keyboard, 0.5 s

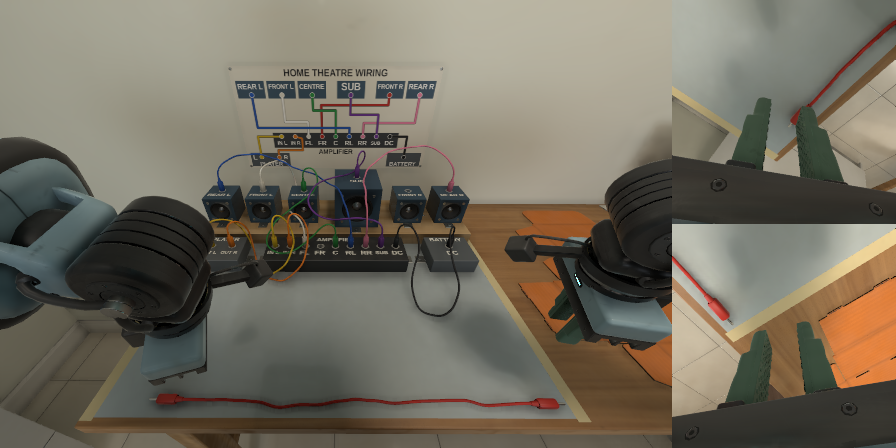R 318 314 187, 21 97 12, 27 -17 95, 23. L -193 330 165, -25 96 15, 32 22 -92, 23. Base. Head 0 37. Camera 429, 0 60 80, 100 0 0

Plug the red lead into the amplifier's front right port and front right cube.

R> a12 f53 s55 k9 q8 l15 L> a45 f38 s30 k11 e10 j13
